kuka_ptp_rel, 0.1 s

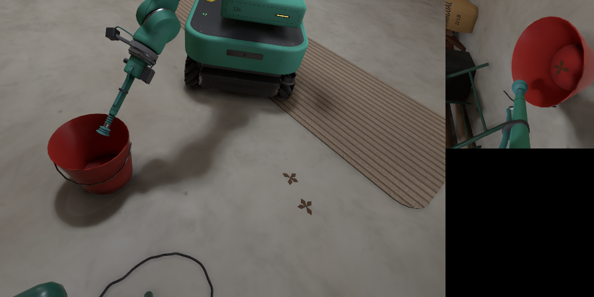R joints 27 37 35 81 7 -28 -107, 742 -347 219, 69 -35 -63, -70 -10 -71, 40. Torso joints 5. Camera 1112 -60 685, -62 3 -78, -9 99 10

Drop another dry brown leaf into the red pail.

PTP_REL {A1 -1.40, A2 -2.21, A3 0.48, A4 2.21, A5 -0.72, A6 0.20, A7 0.27}
